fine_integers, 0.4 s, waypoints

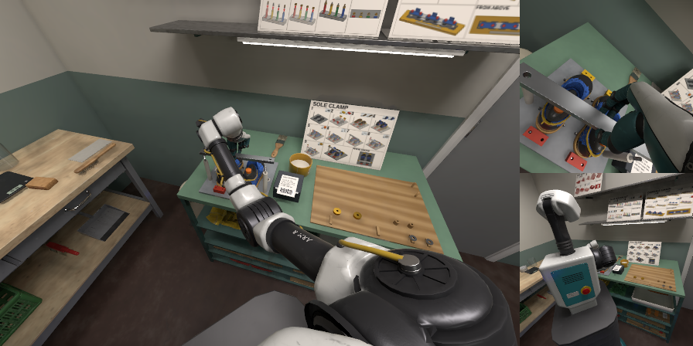R 642 -264 204, -5 7 -100, 76 -64 -8, 22, tips 15 29 124, 23 66 126, 6 66 125, -10 43 56, -22 42 51. Base. Head -30 45. Camera 65 -46 709, 61 -35 -71, -50 -87 0
64200,-26407,20401,-27708,-12868,145,2206,1500,2891,12387,2334,6592,12561,563,6602,12538,-996,4288,5588,-2169,4173,5068,0,0,0,-5243,7845

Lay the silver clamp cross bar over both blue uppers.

65047,-24965,19558,-29023,-11886,-53,720,1831,5606,11338,2169,5097,12014,527,5119,11921,-1009,4315,5575,-2129,4174,5062,26,44,1,-5223,7844
